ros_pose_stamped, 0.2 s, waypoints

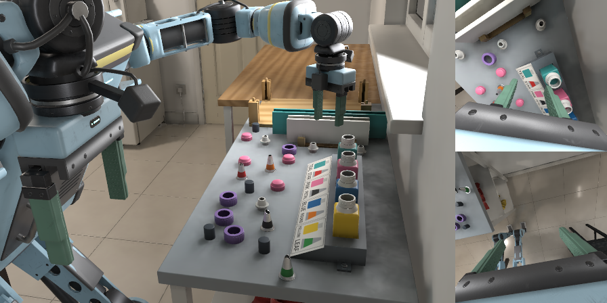R 341 -314 271, 0 0 -100, 0 -100 0, 110. L 569 365 142, 0 -1 -100, 76 -65 1, 55. Base. Camera 581 -666 515, -23 88 -41, 97 23 -5
right_pose: {position: {x: 0.3406, y: -0.3140, z: 0.2711}, orientation: {x: -1.000, y: 0.001, z: 0.000, w: 0.000}}
right_gripper: {position: 0.1100}
left_pose: {position: {x: 0.5695, y: 0.3652, z: 0.1417}, orientation: {x: 0.909, y: 0.416, z: -0.001, w: 0.007}}
left_gripper: {position: 0.0551}
base: {forward: 0.0000, left: 0.0000, turn_left: 0.000}

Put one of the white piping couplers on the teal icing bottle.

right_pose: {position: {x: 0.3403, y: -0.3139, z: 0.2706}, orientation: {x: -1.000, y: 0.001, z: 0.000, w: 0.000}}
left_pose: {position: {x: 0.5527, y: 0.4097, z: 0.1185}, orientation: {x: 0.857, y: 0.516, z: -0.003, w: 0.005}}
